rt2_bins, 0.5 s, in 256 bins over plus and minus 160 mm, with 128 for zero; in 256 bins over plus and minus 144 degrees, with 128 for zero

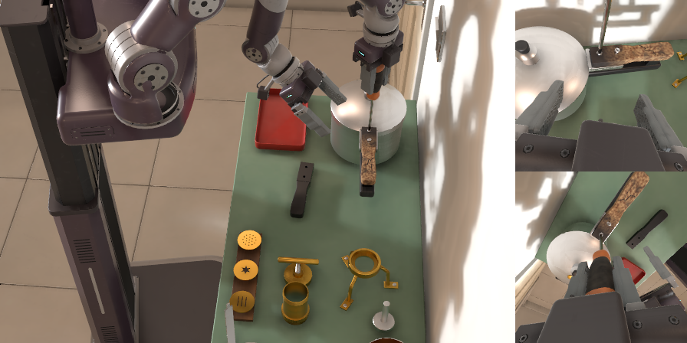R 515 -41 293, 0 0 -100, -82 -58 0, 30. L 434 -11 177, 66 -35 -67, -47 -88 -1, 94. Base. Camera 186 -1315 1534, 4 65 -76, 100 -9 -2

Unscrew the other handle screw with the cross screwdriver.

0 127 127 128 128 128 183 199 128 128 128 128 128 128 0 128 128 128
